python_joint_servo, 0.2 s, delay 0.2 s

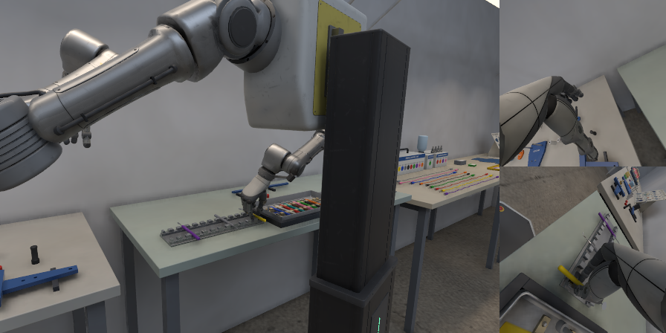R joints 24 58 -92 130 -3 -54 22, 330 -178 880, 21 -28 -93, 27 94 -22, 1, tips 16 36 134, 18 59 135, 7 48 72, -11 45 63. L joints 13 58 -11 143 41 -95 51, 500 337 1175, 0 0 -100, -100 0 0, 104, tips 9 10 133, 25 -112 135, 6 -113 135, -11 -113 131. Torso joints 920. Base. Camera -341 658 1261, 63 -75 -18, -77 -64 2
right.servo_j([0.427, 1.012, -1.612, 2.269, -0.050, -0.937, 0.390])
right.gripper.move(0.001)
right.move_thumb(0.016, 0.036, 0.134)
right.move_index(0.018, 0.059, 0.135)
right.move_middle(0.007, 0.048, 0.072)
right.move_ring(-0.011, 0.045, 0.063)
left.servo_j([0.224, 1.005, -0.195, 2.498, 0.715, -1.650, 0.887])
left.gripper.move(0.104)
left.move_thumb(0.009, 0.010, 0.133)
left.move_index(0.025, -0.112, 0.135)
left.move_middle(0.006, -0.113, 0.135)
left.move_ring(-0.011, -0.113, 0.131)
torso.move(0.920)
base.move(0.000, 0.000, 0.000)

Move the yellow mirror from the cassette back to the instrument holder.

right.servo_j([0.426, 1.011, -1.613, 2.268, -0.050, -0.938, 0.389])
right.gripper.move(0.003)
right.move_index(0.018, 0.062, 0.135)
right.move_middle(0.007, 0.048, 0.071)
right.move_ring(-0.010, 0.045, 0.064)
